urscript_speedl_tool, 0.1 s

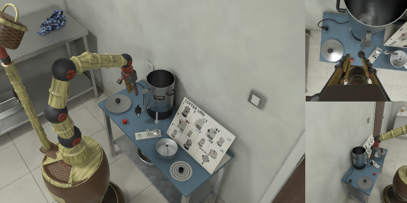R -126 1259 1310, 12 99 12, 75 -1 -66, 41. Base. Camera 1557, 0 72 69, 100 0 0

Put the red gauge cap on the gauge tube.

speedl(in_tool([-0.132, -0.070, 0.164, 0.00, 0.25, -0.13]), a=5)
rq_move(148)
set_base([0.000, 0.000, 0.00])
